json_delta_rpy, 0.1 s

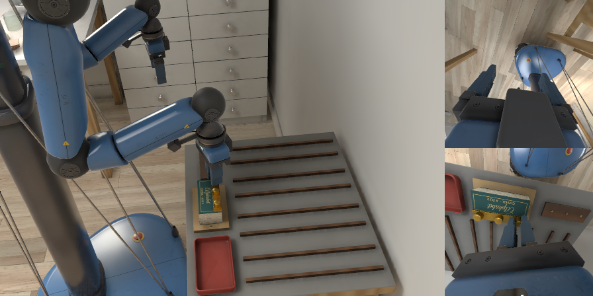R 321 -231 74, 0 0 -100, -14 99 0, 14. L 281 280 90, 0 0 -100, 0 -100 0, 94. Base. Camera 142 -1017 880, 19 73 -66, 95 -29 -5

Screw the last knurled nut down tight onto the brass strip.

{"right": {"rotation": {"roll": -0.2, "pitch": 0.1, "yaw": -13.0}, "grip": 0.00}}
